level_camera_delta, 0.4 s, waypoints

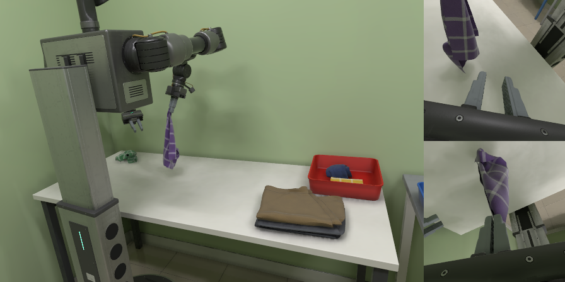R -230 280 1470, -34 90 -26, 69 5 -72, 2. L -435 385 1549, 42 58 -70, -87 3 -50, 27. Base. Camera 636, -2 30 95, 100 8 0

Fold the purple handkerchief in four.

R503486494510471493498 L507522497487486490500 B500500500
